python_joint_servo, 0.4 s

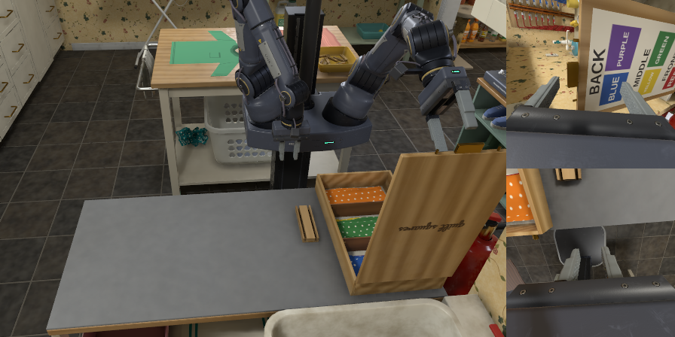R joints -33 23 -13 129 -22 39 39, 321 -116 132, 0 0 -100, 2 -100 0, 34. L joints -21 44 2 40 -44 48 -63, 761 109 496, 86 1 -51, -51 -1 -86, 98. Torso joints 591. Base. Camera 1399 -353 946, -78 9 -62, 10 99 2
right.servo_j([-0.576, 0.394, -0.218, 2.245, -0.390, 0.677, 0.676])
right.gripper.move(0.034)
left.servo_j([-0.366, 0.768, 0.038, 0.698, -0.766, 0.832, -1.108])
left.gripper.move(0.098)
torso.move(0.591)
base.move(0.000, 0.000, 0.000)

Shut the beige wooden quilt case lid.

left.servo_j([-0.339, 0.876, 0.063, 0.532, -0.739, 0.858, -1.172])
left.gripper.move(0.088)
